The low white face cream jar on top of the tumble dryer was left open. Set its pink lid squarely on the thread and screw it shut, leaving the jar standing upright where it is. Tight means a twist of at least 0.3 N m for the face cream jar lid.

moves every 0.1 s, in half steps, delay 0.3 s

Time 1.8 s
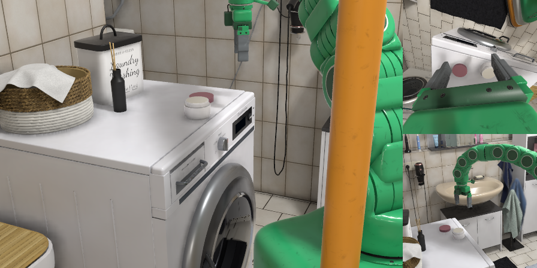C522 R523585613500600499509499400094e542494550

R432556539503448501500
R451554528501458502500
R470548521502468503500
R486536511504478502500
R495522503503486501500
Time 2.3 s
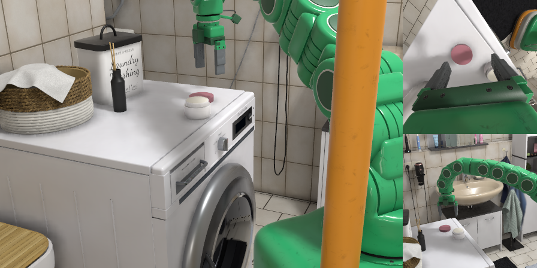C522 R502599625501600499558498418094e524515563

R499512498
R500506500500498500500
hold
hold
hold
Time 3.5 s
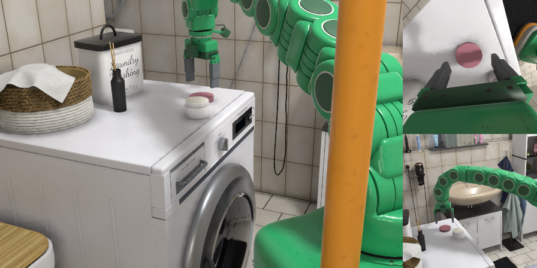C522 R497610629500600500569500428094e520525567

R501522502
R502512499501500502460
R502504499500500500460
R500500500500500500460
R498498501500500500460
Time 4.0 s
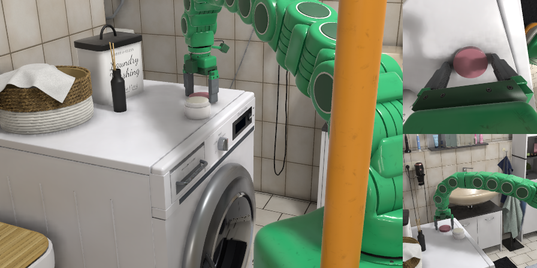C522 R496621629500600500569500428093e519532569

R500498500500500500490
R500500500500500500490
R500500500500500500490
hold
hold
hold
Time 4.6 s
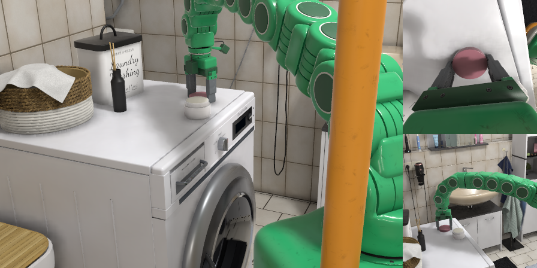C522 R496621629500600500569500428074e519532569

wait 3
R501482497500494500500
R501462494500486500500
R499440487500478500500
R498426473500472500500
R498420454500468500500
R497420438498464501500
R495432423497462499500
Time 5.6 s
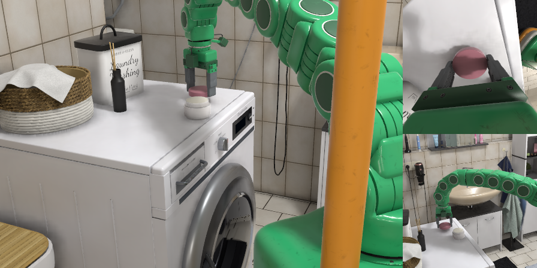C522 R496614627500600500576500435074e520527567

R494444414497462499500
R495462412497466499500
R493478413497468499500
R494496426497472499500
R496514448497478499500
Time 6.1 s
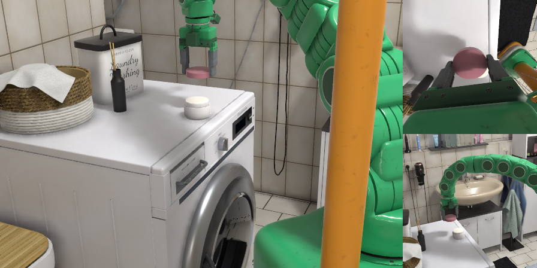C522 R495595610500600501593501463074e521504551

R497522469497486499500
R498514485500492500500
R500508496500496500500
hold
R500502500
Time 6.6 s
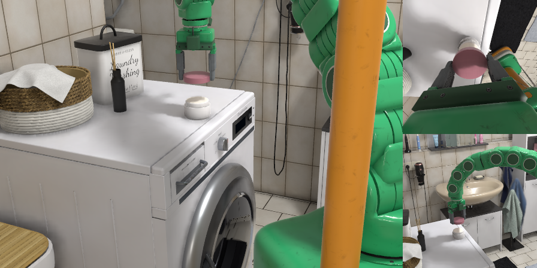C522 R494595594500600500599500484074e520496540

hold
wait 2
R499514506
R499528510
R499540510
R500546504
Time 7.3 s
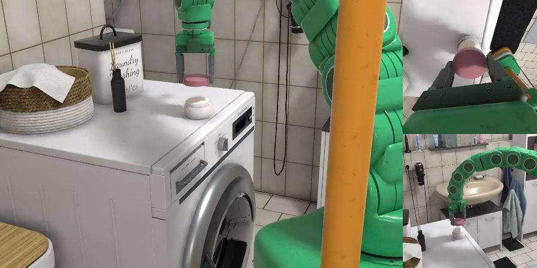C522 R494596593500600500599500486074e520496540

R500544500
R502536499
R500524500
R500518500
R500512500
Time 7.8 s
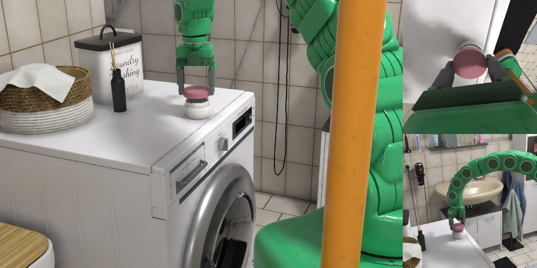C522 R493607595500600500599500486074e518503543

R500510500
R500506500
R500508500
R500508500500498500500
hold
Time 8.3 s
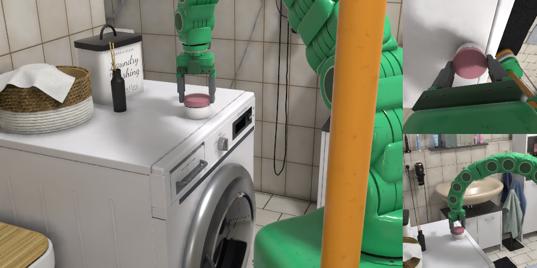C522 R493611595500600500599500486074e518505544

hold
R500510500500504500500
R500514500500512500500
R500516500500526500500
R500518500500542500500
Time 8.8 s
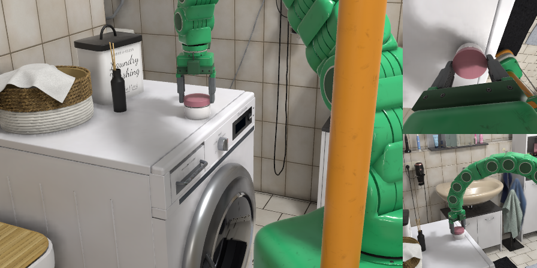C522 R493611595500600500599500487074e518505544

R500518500500562500500
R500520500500582500500
R500520500500596500500
R502520499500604500500
R502520499502608499500
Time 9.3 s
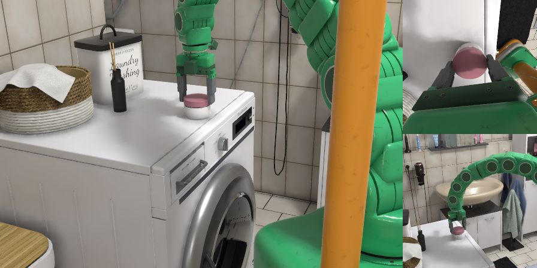C522 R493611595500600500590500457074e517505544

R500520500500608500500
R500520500500608500500
R500520500502608499500
R500520500502608499500
R500520500501608497500
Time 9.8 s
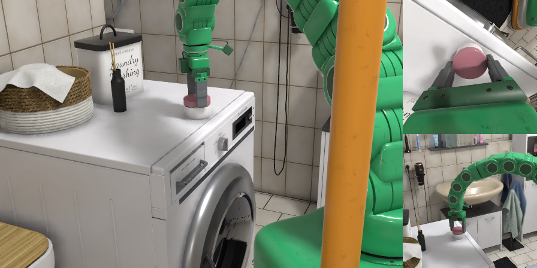C522 R494611595500600500519500402074e517506544

R500520500499608498500
R500520500502606499500
R500520500502604499500
R500520500499604498500
R500520500499604498500
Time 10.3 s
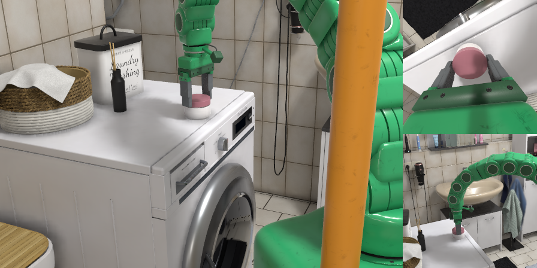C522 R493612595499600500428499431074e516506543

R500520500501604497500
R500520500499602498500
R500520500499602498500
R500520500499604498500
R500520500499598498500
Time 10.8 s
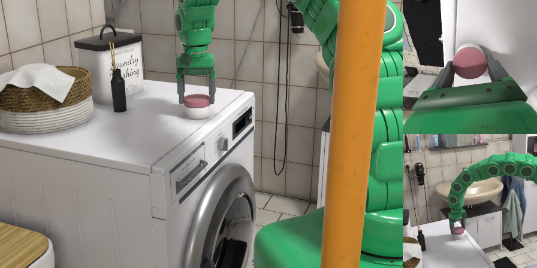C522 R493612594499600500402499519074e515507542

R500520500499590498500
R501520502499578498500
R501520502499568498500
R500520500499558498500
R502522499499550498500
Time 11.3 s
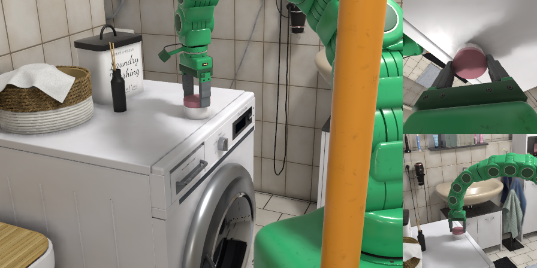C522 R493612595500600501454499589074e515508541

R502524499499546498500
R502526499497544499500
R502528499497542499500
R502530499500542500500
R502532496500540500500
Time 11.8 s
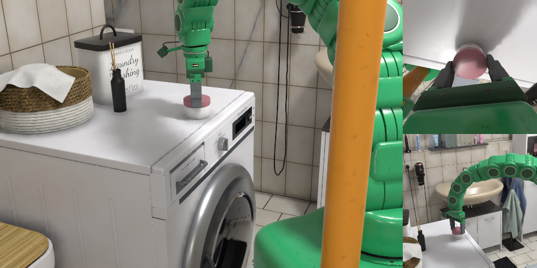C522 R493612595500600501503499600074e515508541

R500500500500500500500
R500500500500492500500
hold
hold
hold
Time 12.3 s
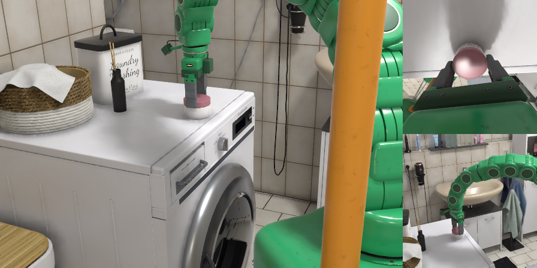C522 R493612595500600501527499596074e515508541

R500500500500500500520
hold
R500496500497500499500
R500478500
R500460500
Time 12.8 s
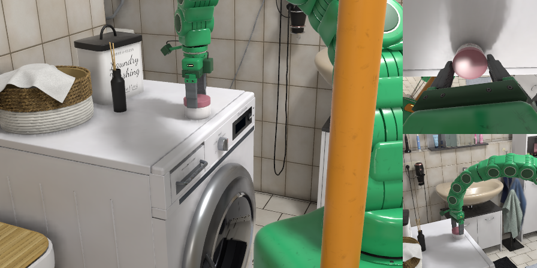C522 R493612595500600501527499596084e515508541

R499438498
R498426501
R498424501
R502430499
R500444500
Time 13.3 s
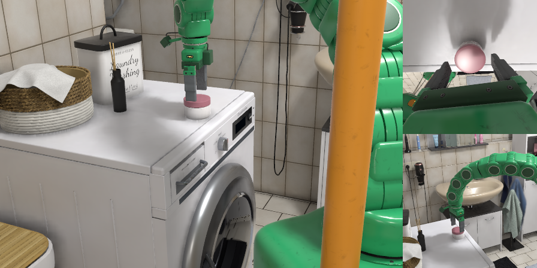C522 R493604595500600500527500596094e516504540

R500460500
R500478500
hold
hold
hold
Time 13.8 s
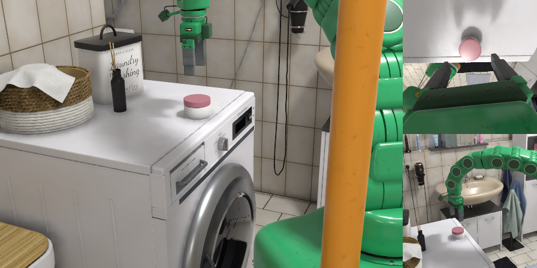C522 R493588595500600500527500596094e518496537

hold
hold
hold
hold
hold
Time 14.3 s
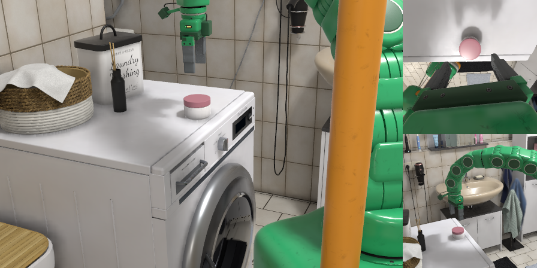C522 R493587595500600500527500596094e518495537

hold
hold
hold
hold
hold
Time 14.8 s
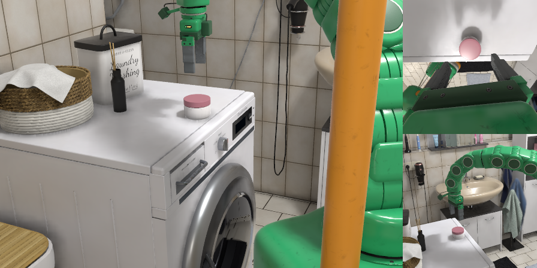C522 R493587595500600500527500596094e518495537

done
